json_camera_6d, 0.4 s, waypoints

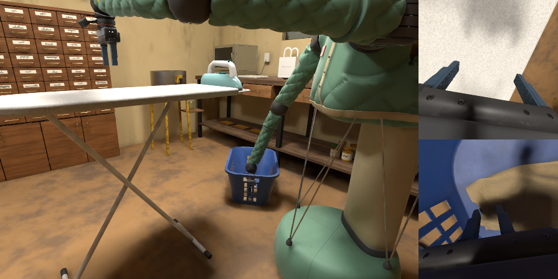R 306 421 1758, -6 100 2, 20 -1 98, 32. L -397 -308 922, -1 95 30, -61 -24 75, 110. Camera 981, 0 -95 -31
{"right": {"position": [0.306, 0.421, 1.758], "rotation": [-0.978, -0.061, 0.200, 0.201, -0.010, 0.980], "gripper": 0.032}, "left": {"position": [-0.397, -0.308, 0.922], "rotation": [-0.790, 0.175, -0.588, -0.613, -0.241, 0.752], "gripper": 0.110}}

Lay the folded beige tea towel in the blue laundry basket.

{"right": {"position": [0.317, 0.345, 1.765], "rotation": [-0.980, -0.060, 0.192, 0.192, -0.003, 0.981], "gripper": 0.041}, "left": {"position": [-0.397, -0.308, 0.922], "rotation": [-0.790, 0.181, -0.586, -0.613, -0.240, 0.753], "gripper": 0.109}}
